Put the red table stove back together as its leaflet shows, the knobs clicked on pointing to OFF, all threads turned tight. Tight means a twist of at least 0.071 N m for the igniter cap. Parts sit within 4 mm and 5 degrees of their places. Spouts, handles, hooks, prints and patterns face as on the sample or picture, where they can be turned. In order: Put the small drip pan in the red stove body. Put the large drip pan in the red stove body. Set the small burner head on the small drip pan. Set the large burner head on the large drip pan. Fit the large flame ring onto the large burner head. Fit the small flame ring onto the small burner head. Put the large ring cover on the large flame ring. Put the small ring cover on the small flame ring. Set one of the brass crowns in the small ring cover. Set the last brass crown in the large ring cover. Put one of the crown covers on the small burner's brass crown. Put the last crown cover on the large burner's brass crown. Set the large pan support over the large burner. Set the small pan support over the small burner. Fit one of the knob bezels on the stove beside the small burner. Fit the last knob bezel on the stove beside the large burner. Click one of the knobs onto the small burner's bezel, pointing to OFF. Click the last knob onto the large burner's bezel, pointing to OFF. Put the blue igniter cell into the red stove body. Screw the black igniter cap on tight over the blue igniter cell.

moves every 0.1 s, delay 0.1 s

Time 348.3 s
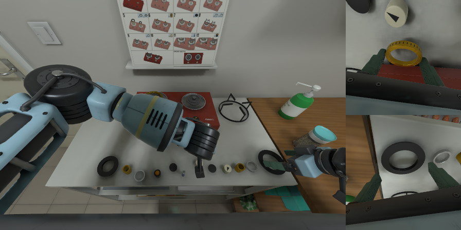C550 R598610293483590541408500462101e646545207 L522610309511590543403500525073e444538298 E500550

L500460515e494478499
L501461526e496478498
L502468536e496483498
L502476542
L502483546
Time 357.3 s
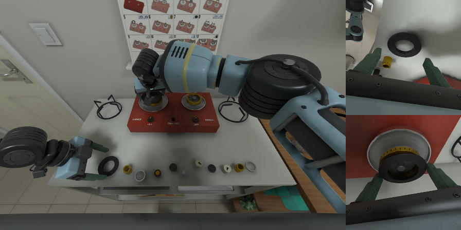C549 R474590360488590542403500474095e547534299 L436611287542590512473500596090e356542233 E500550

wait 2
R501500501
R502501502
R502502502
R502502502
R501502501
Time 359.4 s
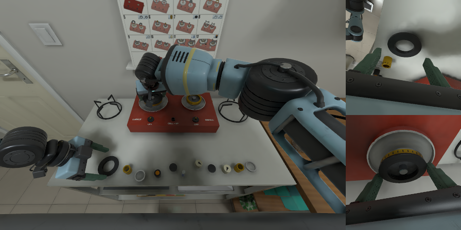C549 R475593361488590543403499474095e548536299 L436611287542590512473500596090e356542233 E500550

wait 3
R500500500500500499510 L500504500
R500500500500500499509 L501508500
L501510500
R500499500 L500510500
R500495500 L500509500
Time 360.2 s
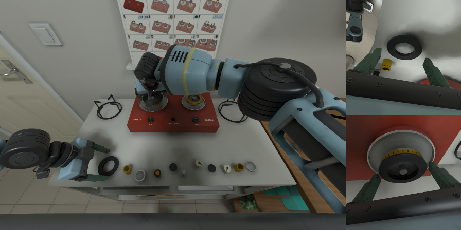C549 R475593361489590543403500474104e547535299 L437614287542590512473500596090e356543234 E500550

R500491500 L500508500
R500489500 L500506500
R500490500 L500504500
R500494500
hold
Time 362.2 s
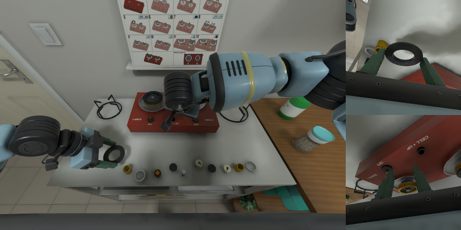C549 R514592329518590541408500540040e578527298 L446605295540590517462500593075e360542246 E500550

R537507470500518500500e522499494 L538483531501487500500e530491548
R536507470500518500500 L538485531501487499500e532493544
R535508470499519500500 L538486531500487499500e534494541
R535508470499519499500 L538487531500487500500e538493539
R535508470500518499500 L538489531500487500500e541493536
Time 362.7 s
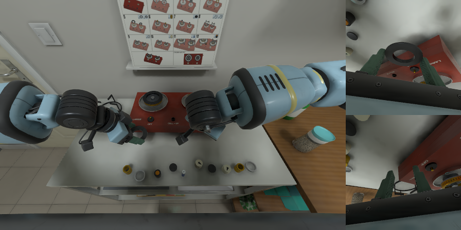C549 R534596313530590532427500569040e591528295 L467596313535590526440500580075e376537272 E500550

R535508470500518500500 L538489532501487500500e542494532
R535509469499518500500 L539490532501487500500e543496529
R534510470499518500500 L539491531500487500500e546495526
R533511470500517500500 L539492532500487500500e546494522
R530510473500516500500 L539491533501487499500e549496519
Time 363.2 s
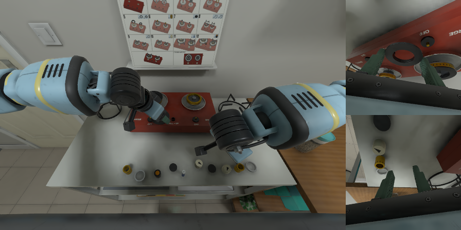C549 R554601296540590519455501589040e605531289 L488590330527590534422500563075e400534290 E500550

R523509480500513500500 L538494532501487500500e548499515
R515508486500509500500 L538496532500487500500e551499512
R507505493 L539496532500487500500e555500509
R502502498499501499500 L539498532501487500500e556503505
L536501530501488500500e555505501
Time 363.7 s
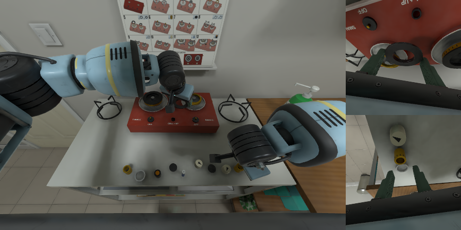C549 R564606286543590512474500597040e614535283 L509587349518590539409500542075e428533298 E500550

R499500501500500500500 L530504526501490500500e548505497
L521508518501493500500
R500500500 L512509511501495500500
L505506506
hold
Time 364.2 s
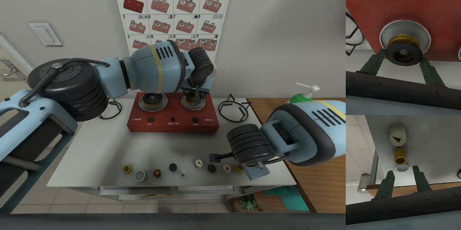C549 R564606286543590511474501597040e614535283 L524590360511590542403500525075e452536297 E500550

hold
hold
L499500500
L499502500
L498503500500500499500
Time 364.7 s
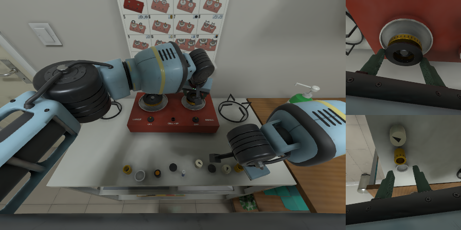C549 R564606286543590511474501597040e614535283 L524591361511590543403500525075e452537297 E500550

L499504500
L500504500
L500504499
L500504500
hold
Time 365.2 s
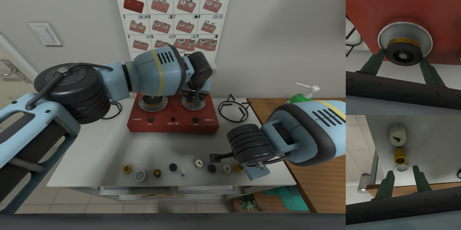C549 R564606286543590511474501597040e614535283 L523593361511590543403500525075e451538298 E500550

L500502500
hold
hold
L500500500
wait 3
R499504499 L500500500500500500510
R498509498
R498512497
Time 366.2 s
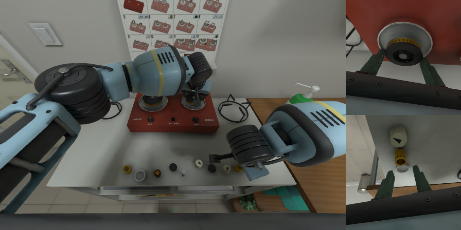C549 R564607286543590511474501597040e614536283 L523593361511590543403500525075e452538298 E500550

R499513498500500501500
R500511499 L500496500
R500509499 L500493500
R500507500 L500490500
R500504500 L500490500
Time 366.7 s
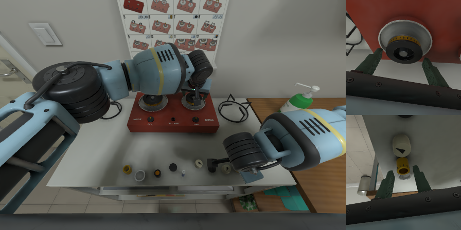C549 R564613285543590511474500597040e613540284 L523591361511590543403500525085e451537298 E500550

R500502500 L500494500
L500498500
hold
hold
R500500500500500500479 L496498496500498500460
L491497491499495500460
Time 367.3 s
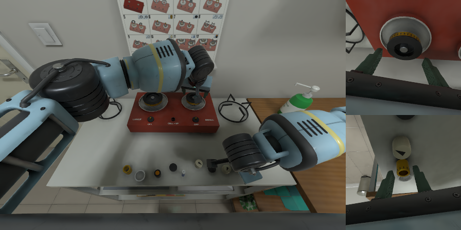C549 R564614286542590511474500597040e613540284 L523588361511590543403500525085e451536298 E500550

L485499484499492500460
L480501478499490500471
L473503472499488500500e472491502
R500499500 L469505467498485500500
R500494501 L466506463498484500500
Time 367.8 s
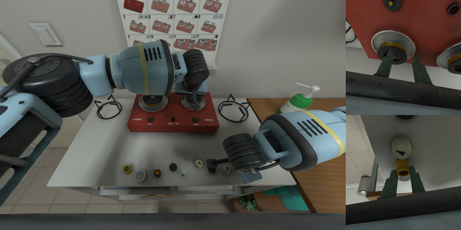C549 R564614286542590511474500597026e613540284 L512588349503590543400501506039e437532299 E500550

R498487503 L464507462498483500500
R494482510500497500500 L464508461498483500500
R490479520500493499500 L464509461497483500500e474498497
R486478529500488499500 L464509461497482500500
R483477536500485500500 L464509460498482500500
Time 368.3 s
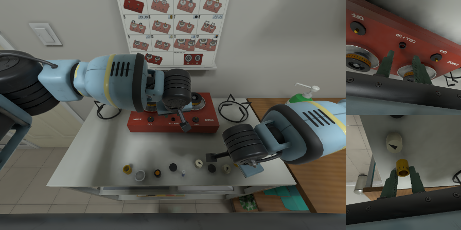C549 R561607290542590513469501595026e612536285 L495592330492591540402501478039e424532298 E500550

R480478541501483500500e487481507 L465510461498483500500
R478479544501482500500e485482508 L464511460497482500500
R477480545500482500500e486487507 L464511460497482500500
R478482544500482500500e487488506 L465511461498483499500
R478483544500482500500 L466511461498483499500
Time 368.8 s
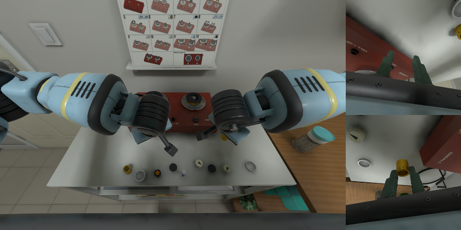C549 R550595312536590525441501581026e604527289 L476598308481593532415501447039e411535294 E500550

R477484544500482500500 L467512461498483499500e478509491
R477485545501482500500 L469513464498484500500e480507492
R477486545501481500500 L473512469499486500500
R477489545500481500500 L480511477499489500500
R476490545500482500500 L488509486499493499500
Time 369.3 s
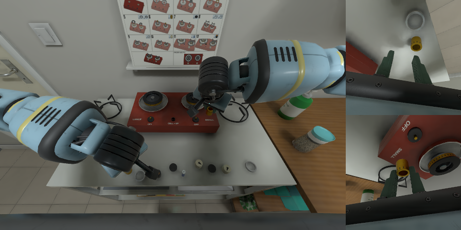C549 R538586337525590536417501556026e595523293 L459604287474594523435501424039e399539290 E500550

R478495542501484500500 L494505494499497500500
R480498539501485500500 L498502498
R486504527500488500500
R491509516500492500500
R496507507501496500500
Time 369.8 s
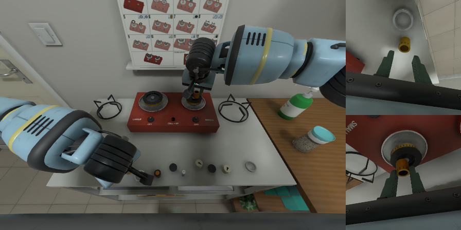C549 R526584358514590541404501529026e584525297 L455607283473594521440500420039e396542288 E500550

hold
hold
hold
hold
R501501500
R502503500499500501500
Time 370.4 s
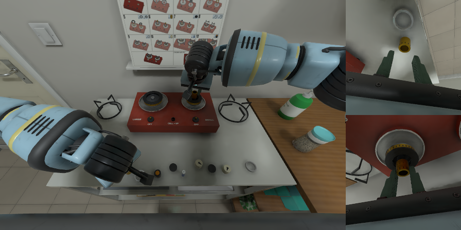C549 R525586360512590542403501526026e583527297 L456607284473594521440500420039e396542288 E500550

R501504501
R500504501
R500505500
R500505499
R500505499
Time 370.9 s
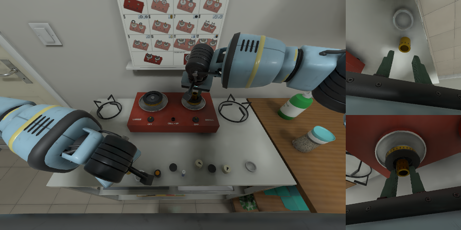C549 R526588360511590542403500526026e584528297 L456607284473594521440500420039e397542288 E500550

R500505500
R500505500
R500505500
R500504500
hold
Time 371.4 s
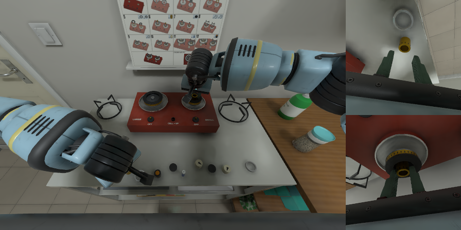C549 R526591360511590542403500526026e584530298 L456607284473594521440500420039e397542288 E500550

hold
R500500500
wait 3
R500500500500500500510 L501504499
L501509499
L501511499
R500499500 L500511500
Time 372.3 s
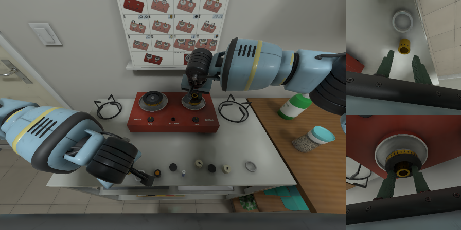C549 R526591360511590542403500526036e584530297 L456609283473594521440500420039e397543288 E500550

R500495500 L500510500
R500491500 L500509500
R500489500 L501506500
R500489500 L500504500
R500493500 L500502500
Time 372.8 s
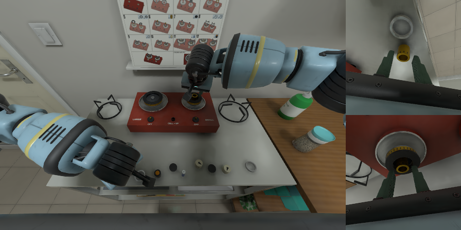C549 R526587360511590542403500526036e584528297 L456614283473594520440500420039e397547288 E500550

hold
hold
R501499494500502500508 L500500500500499500479
R502498487501504500500
R504500480501507500500
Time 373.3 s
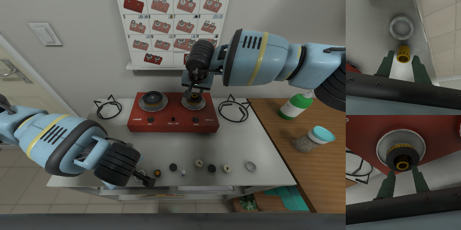C549 R526585359512590541404500527037e584527297 L456614283473594520440500420032e397547288 E500550

R506505472500510500500
R507509463499513500500
R508511457499515500500 L500499500
R508514453500516500500 L500494502501500500504
R508516450500517500500e505502499 L501488505501501500500
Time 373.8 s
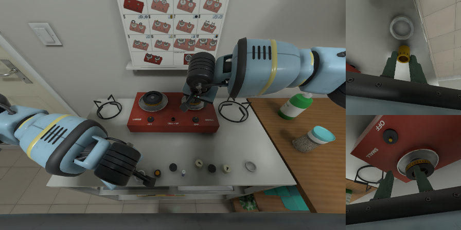C549 R529588342520590539411500546044e589526295 L456614283472594520441500420026e397547288 E500550

R509516450499518500500 L503485513500503500500
R509516451499517500500 L505483521500506501500
R508518450499517500500 L507480531500510501500e500480501
R508518450500518500500 L509477538500513500500e500477500
R508518451500518500500 L510476542500515500500
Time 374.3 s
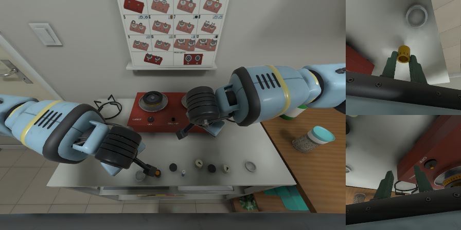C549 R534598312532590529433500574044e590532296 L458604295474594524432500427026e397537288 E500550

R507519451499517500500e492507503 L510476545500516500500
R507519456499516500500e488500503 L510478545501516500500
R506518461499515500500e489505503 L511478546501516500500
R505516471499511500500e495510503 L511480547500516500500
R503512483500507500500e497510502 L512481546500516500500
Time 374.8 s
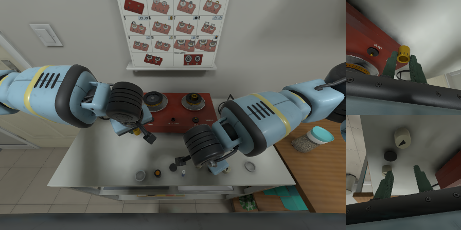C549 R538608290539590519456500590044e587535297 L463593317482594530415500448026e398531289 E500550

R501506492 L512481547501516500500
R500502498500501500500 L511483547501516500500
R500501500 L511487547500516501500
L512489548500516501500
L511496545501515500500e520502508
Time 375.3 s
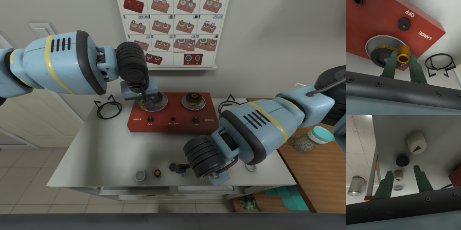C549 R539611285541590517462500592044e586537298 L469583343491594533403500476026e405528291 E500550

L509504538501514500500e518504507
L506511525501511500500
L504514512500507500500
L502509504
hold
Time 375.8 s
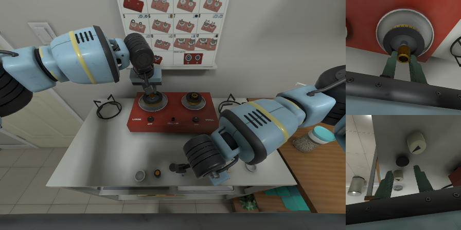C549 R539610285541590517462500592044e586537297 L473585360499594534400500498026e412531295 E500550

hold
hold
L499501500
L499502499
L499503499500500499500
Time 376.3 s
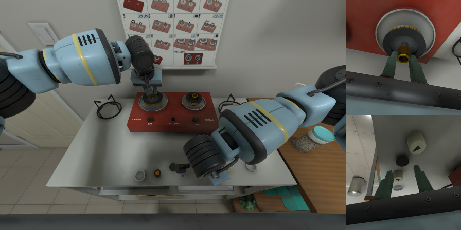C549 R539610285541590517462500592044e586537297 L473586360499594534400500498026e413531295 E500550

L500504499
L500504500
L500505500
L500505500
L500505500
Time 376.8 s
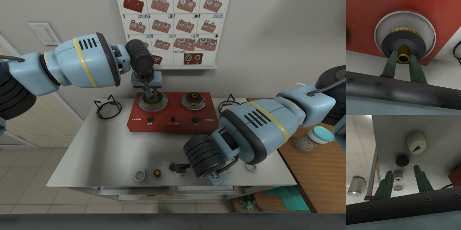C549 R539610285541590517462500592044e586537297 L473589360500594534400501498026e412533295 E500550

L500505500
L500505500
L500504500
hold
hold
L500500500
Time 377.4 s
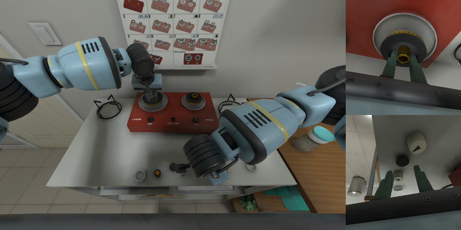C549 R539610285541590517462500592044e586537297 L473591360500594534400501498026e412534295 E500550

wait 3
R499504500 L500500500500500500510
R499508500 L500500500500500500509
R499510500
R499509500 L500499500
R500509500 L500496500
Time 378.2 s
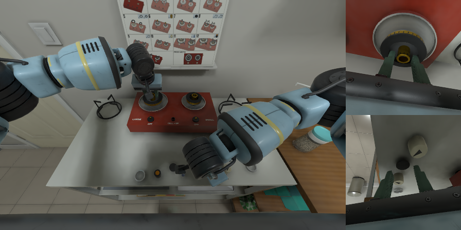C549 R539613285541590516462500592044e585539298 L473591360500594534400501498035e412534295 E500550

R500508500 L500491500
R500506500 L500488500
R500503500 L500488500
R500501500 L500494500
L500498500
